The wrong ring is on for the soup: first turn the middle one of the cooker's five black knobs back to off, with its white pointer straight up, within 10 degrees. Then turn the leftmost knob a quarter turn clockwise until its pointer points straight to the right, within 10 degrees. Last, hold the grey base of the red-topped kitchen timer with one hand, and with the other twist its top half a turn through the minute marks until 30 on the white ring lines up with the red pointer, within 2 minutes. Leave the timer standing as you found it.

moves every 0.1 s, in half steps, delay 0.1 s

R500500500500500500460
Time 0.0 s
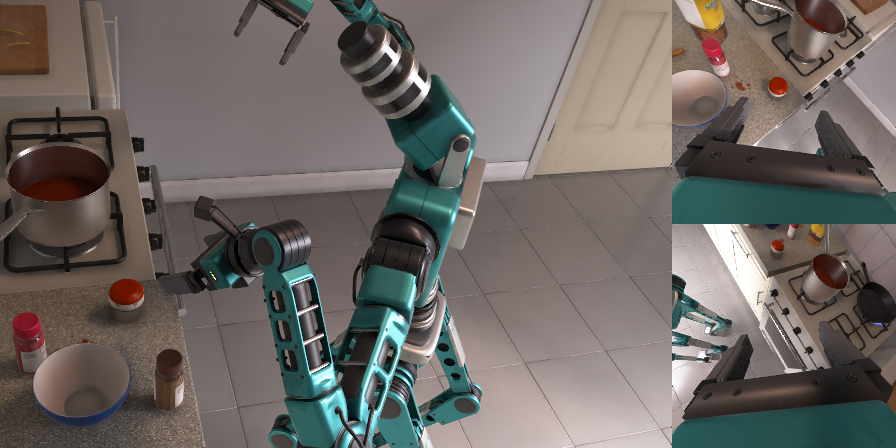C539 R487678593463568437409460511094e557692647 L473702460440567544552491585094e532724399

R497512497497502499460
R493530494495502498460
R490546491489506494460
R488552488480512489460
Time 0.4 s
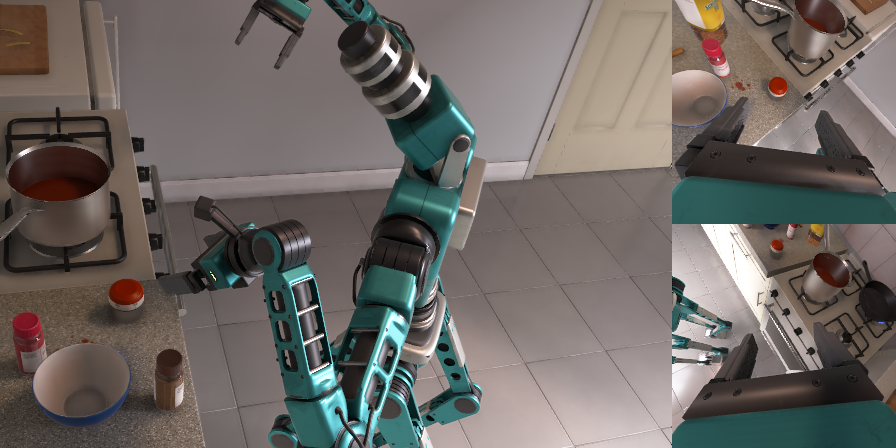C539 R486683592463566435409461513075e558694648 L473702460440567544552491585094e532724399

R488552488475516487460
R489546490472518486467
R489540490472518486500
R489538490472516486500
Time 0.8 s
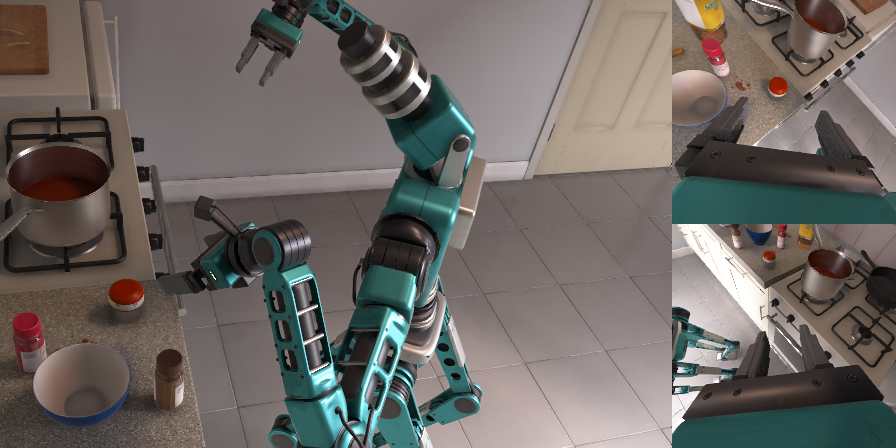C539 R483694590460557428408475531039e563701650 L473702460440567544552491585094e532724399

R487540490472516486500
R488540492472518486500
R490538491472518486500
R490538491472518486500
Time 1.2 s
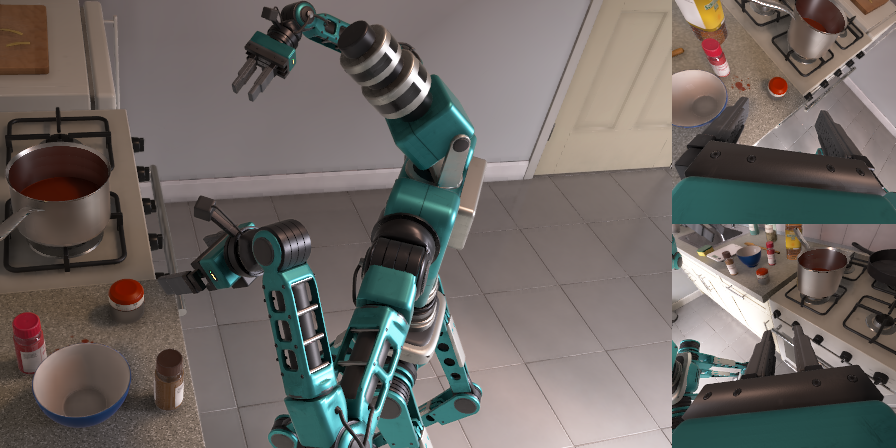C539 R481702588456545422412493546028e568707651 L473702460440567544552491585094e532724399

R488540492472516486500
R488540492472516486500
R488540492472518486500
R488540492472518486500
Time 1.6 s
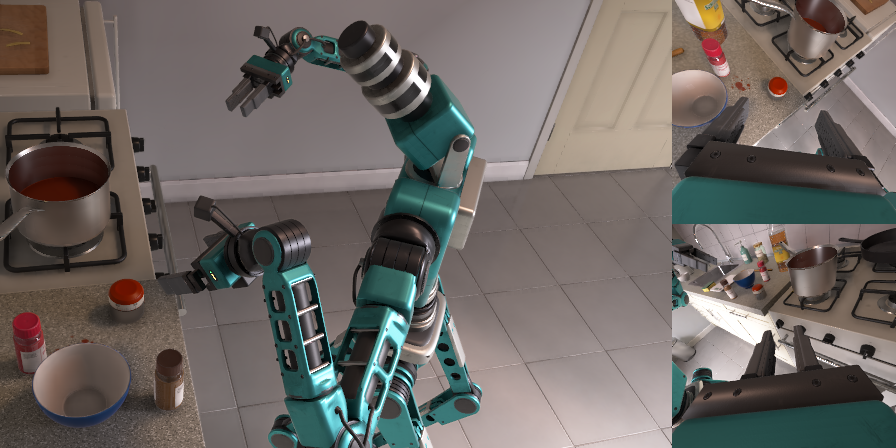C539 R478711586450533420419513557028e573711652 L473702460440567544552491585094e532724399

R489540494472518486500
R488540492472516486500
R488540492472516486500
R486540493472516486500
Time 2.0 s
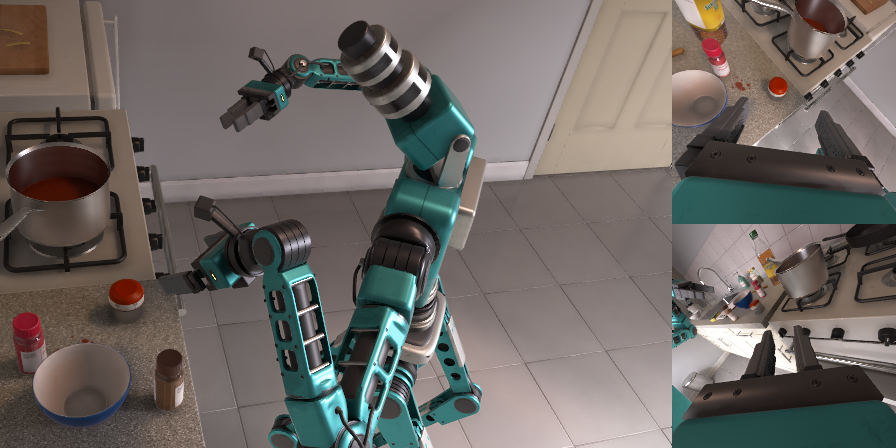C539 R475720584442521421429535562028e576716651 L473702460440567544552491585094e532724399

R486540493471518484500
R489538494472518486500
R489540494472516486500
R487540495472516486500
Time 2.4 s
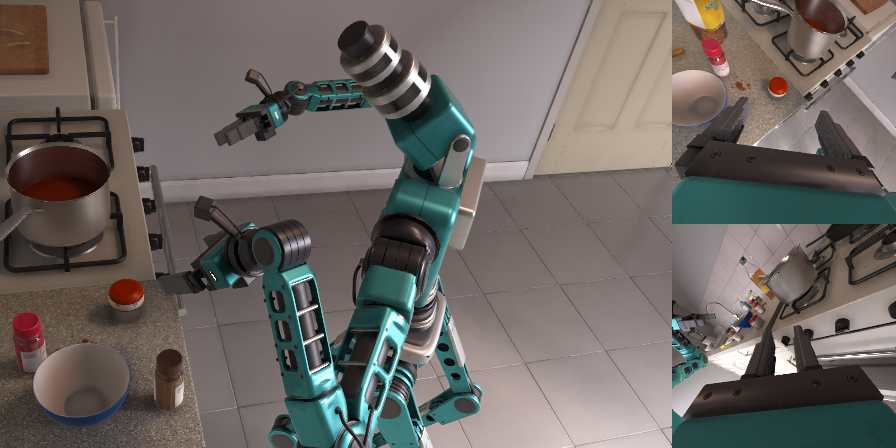C539 R472729583433511426442556560028e578722650 L473702460440567544552491585094e532724399

R484540494474518485500
R484540494474518485500
R485540496472518486500
R485542496472518486500
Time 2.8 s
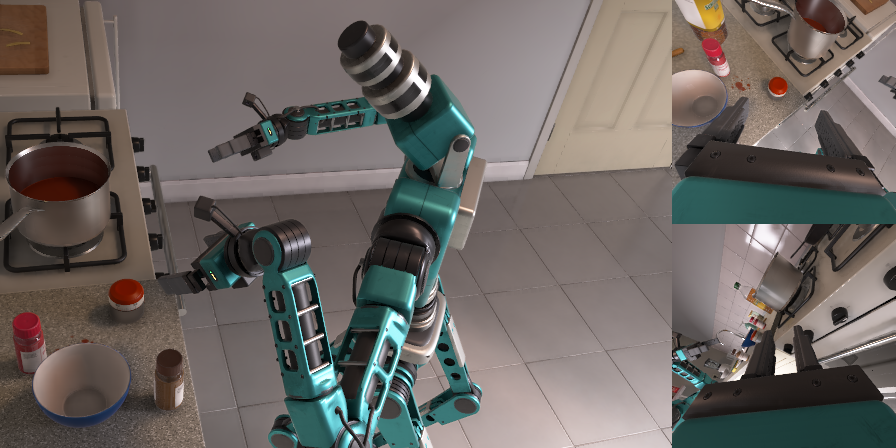C539 R469738581425504434457573553028e578730647 L473702460440567544552491585094e532724399

R484542494472516486500
R484540494472516486500
R482540495472518486500
R482540495472518486500
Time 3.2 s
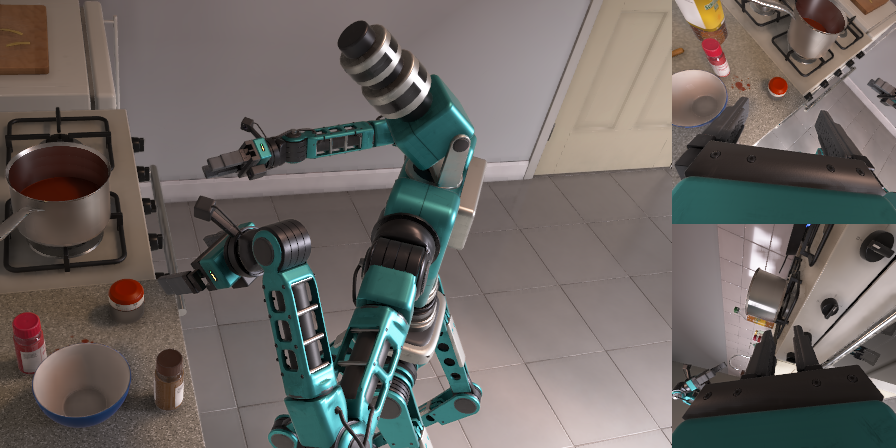C539 R466747580417499444472587540028e579742641 L473702460440567544552491585094e532724399

R480542496471518484500
R480542496471518484500
R480540494472518486500
R478540495474518485500
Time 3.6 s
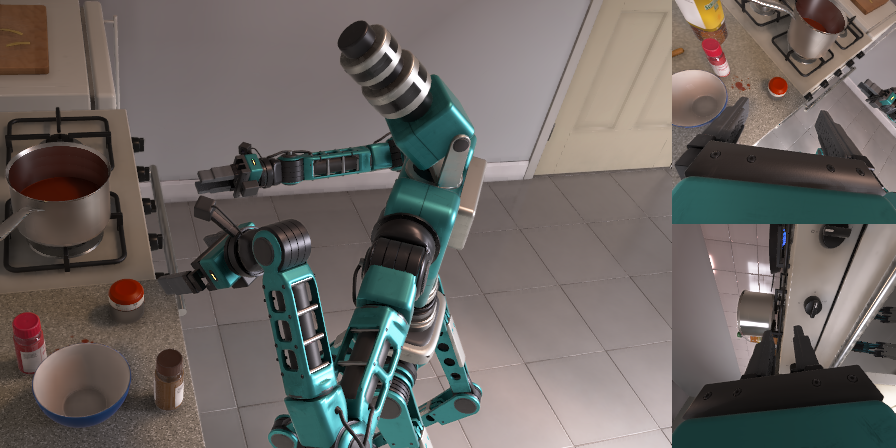C539 R461756579410498456487597522028e579754632 L473702460440567544552491585094e532724399

R473542493474516485500
R465544491473516488500
R464542488478514490500
R464532488489508494500
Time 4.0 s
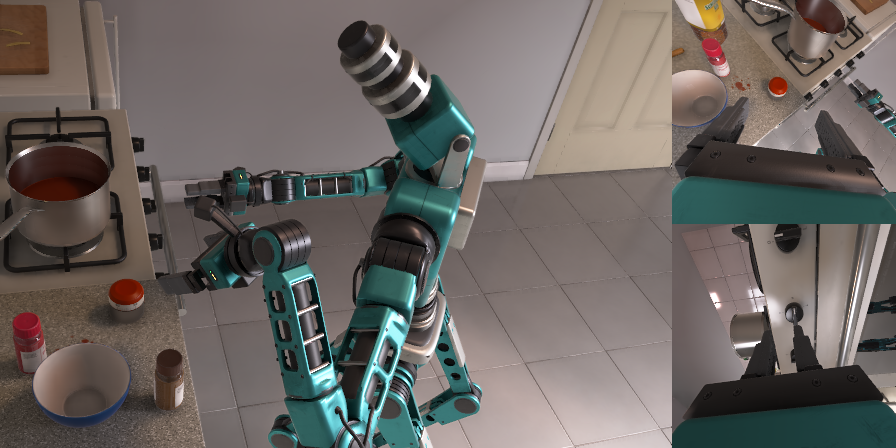C539 R454766577405499468498600503028e577764620 L473702460440567544552491585094e532724399

R474520492497502497500
R489508496499500498500
hold
hold
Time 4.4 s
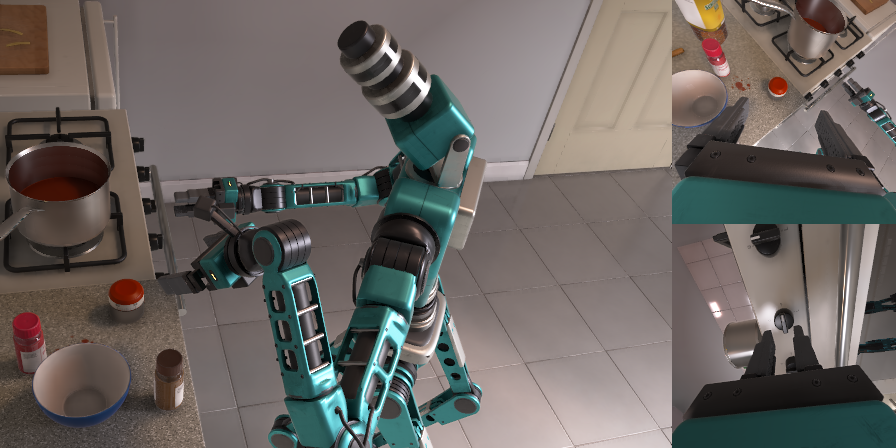C539 R450769576404500470500600499028e573767614 L473702460440567544552491585094e532724399

hold
R485500496
R470500492
R459500486
R456502485503500501472
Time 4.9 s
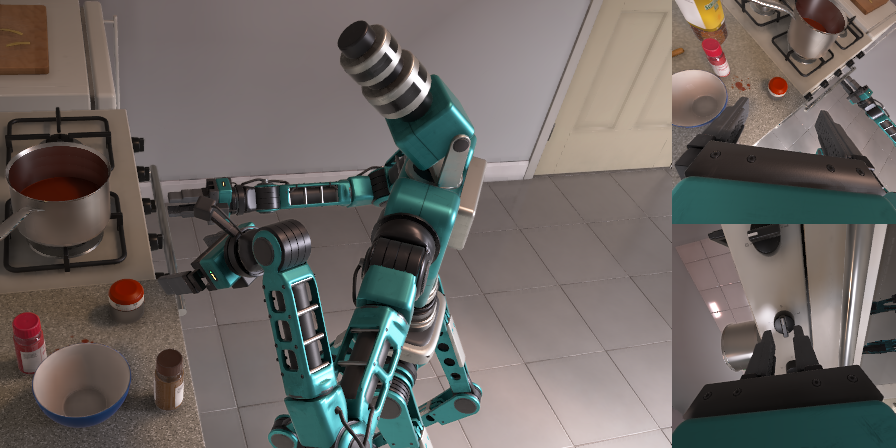C539 R446769575404500470500600499028e570767613 L473702460440567544552491585094e532724399

R461500487
R472500491
R485500496
hold
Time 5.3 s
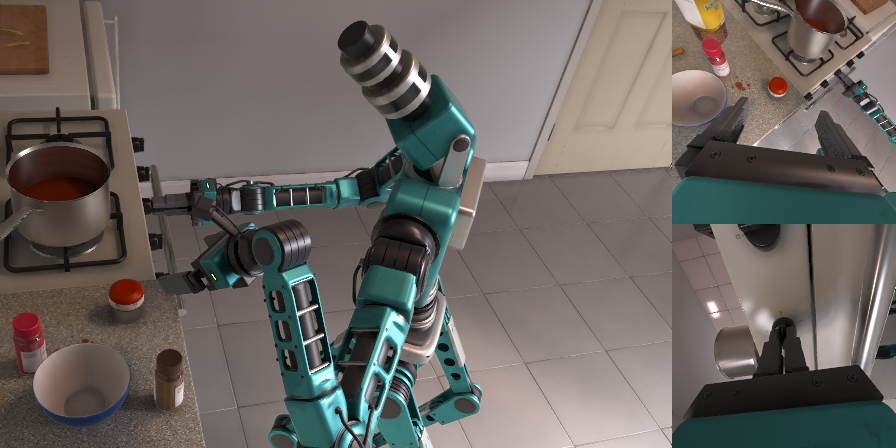C539 R438770572405500470500600500009e562766609 L473702460440567544552491585094e532724399

hold
R497500499503500501500
R497500499525500506500
R497500499550500515500
R497500499574500524500
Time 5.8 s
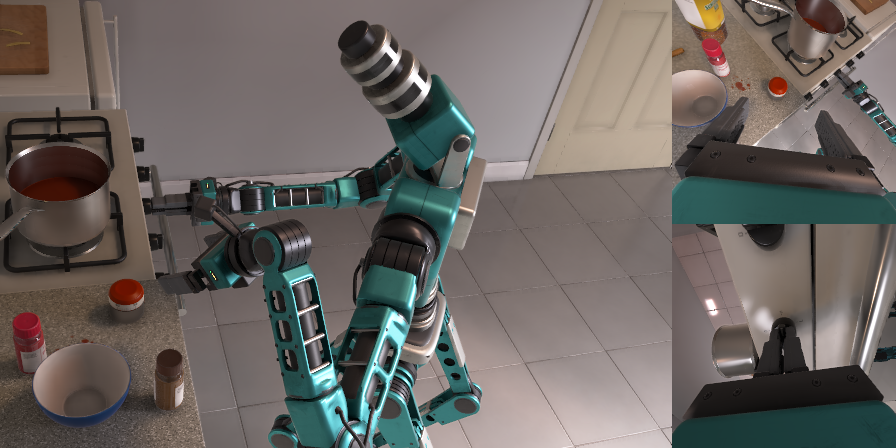C539 R438770572405500470497600508009e561766609 L473702460440567544552491585094e532724399

R497500499592500529500
R497500499597500531500
R497500499597500531500
R497500499599500530500
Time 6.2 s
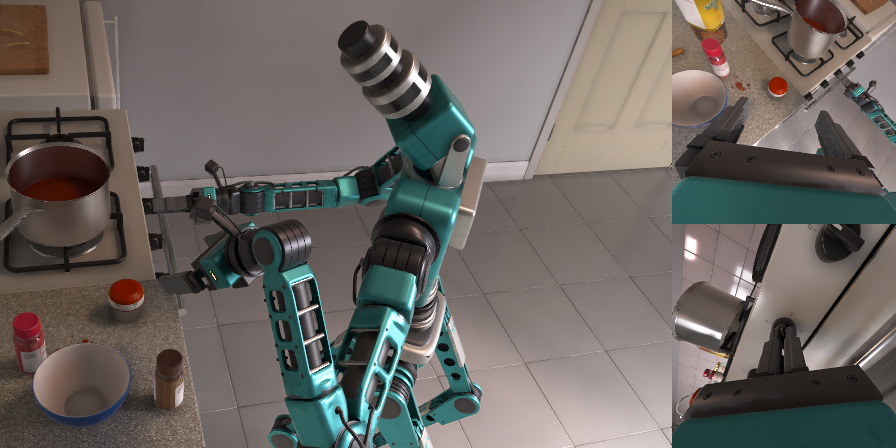C539 R438770572405500470480573565009e561766610 L473702460440567544552491585094e532724399

R497500499594500530500
R497500499577500525500
R497500499554500518519
R497500499528500509500
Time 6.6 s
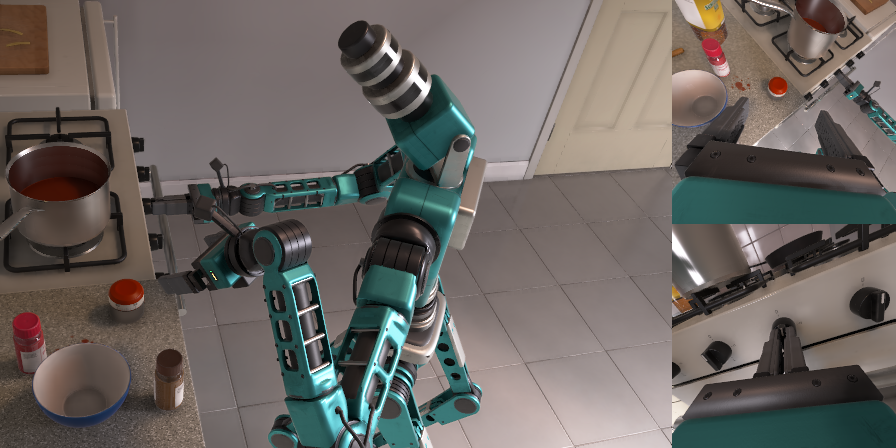C539 R438770572404500471471511595009e561765611 L473702460440567544552491585094e532724399

hold
hold
hold
hold
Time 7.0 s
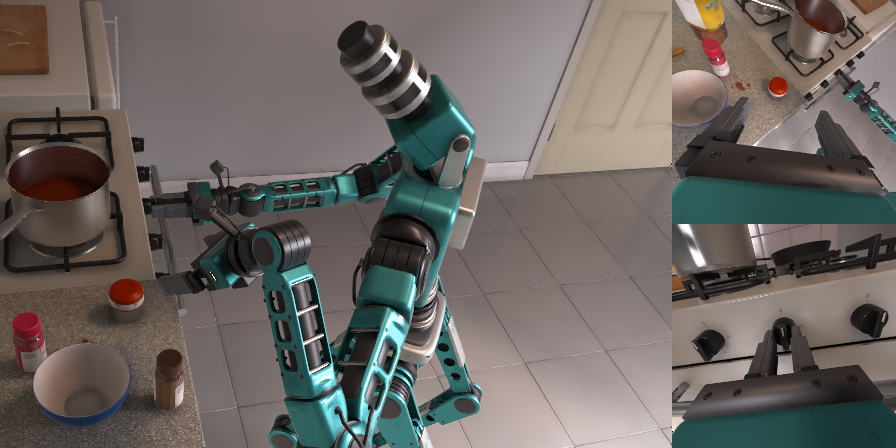C539 R438770572404500470470498596028e560765611 L473702460440567544552491585094e532724399

hold
hold
R522498505
R543496509
R565490493e546492539
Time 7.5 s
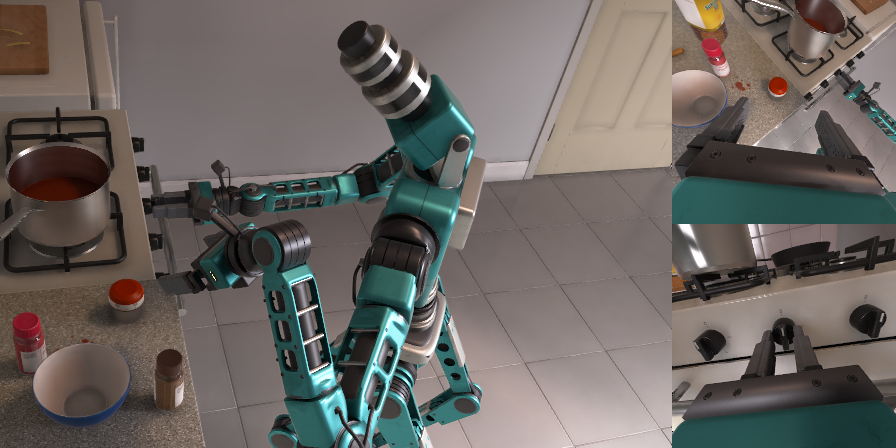C539 R440769573404500471471498596028e562764613 L473702460440567544552491585094e532724399

R575480467e542486540
R566472438e517482534
R553466417e492488512
R543476404498500501500e483506486
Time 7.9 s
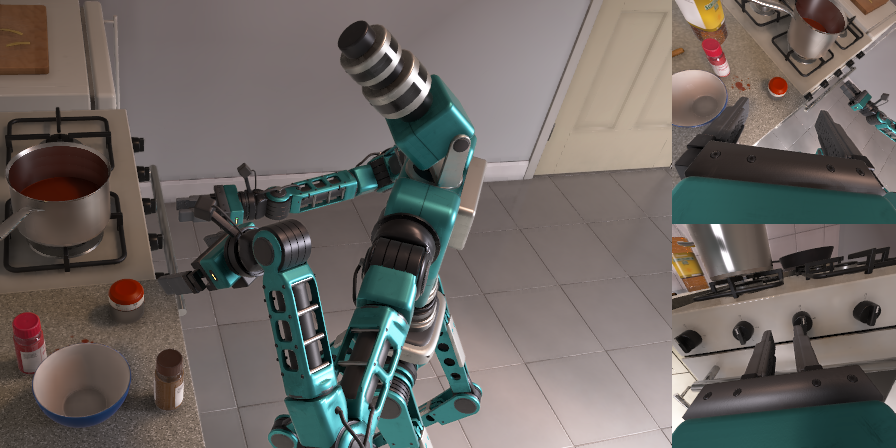C539 R454765566404500471471498596028e569761621 L473702460440567544552491585094e532724399

R537488400e483522462
R530502397e485532443
R526514396499498498500e491536430
R522524398e495536421
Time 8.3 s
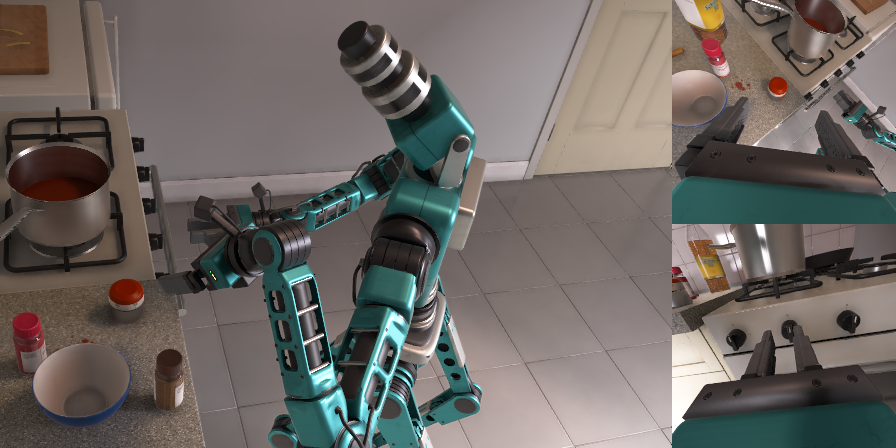C539 R463763544404500471471499596028e566765614 L473702460440567544552491585094e532724399

R517528405e498530422
R513526422498500501500e497520435
R508518448e498512457
R506510473
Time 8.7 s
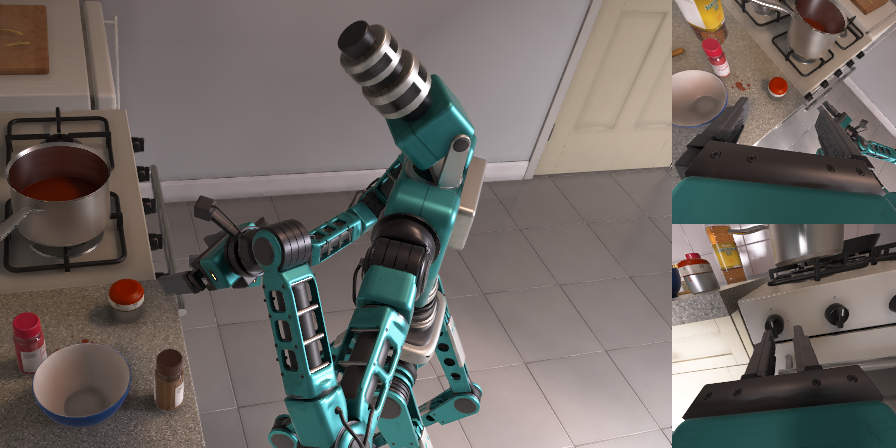C539 R467768524404500471471500596028e565772598 L473702460440567544552491585094e532724399

R501504493
hold
hold
hold
hold
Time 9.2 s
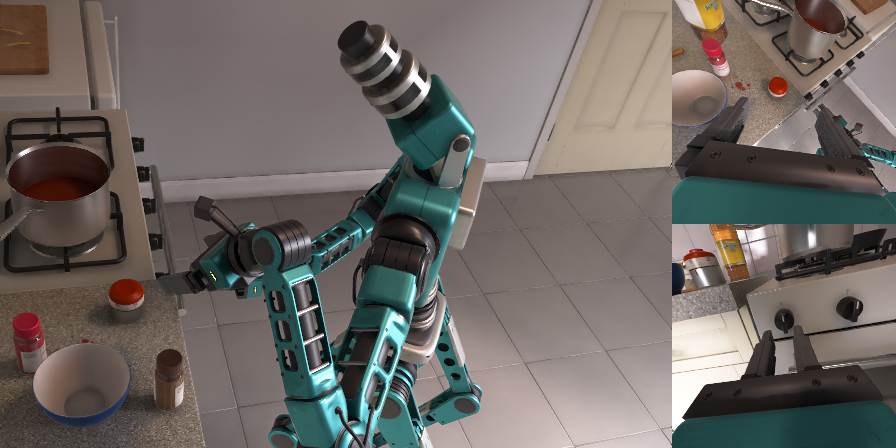C539 R467769520404500471471500596028e565772595 L473702460440567544552491585094e532724399

R485500496 L494502505500500500488
R470500492502500499500 L488504508499498498500
R459500487 L483506510498496495500
R457500486500500500472 L479508512496496491500
R462500488 L477510512494494487500
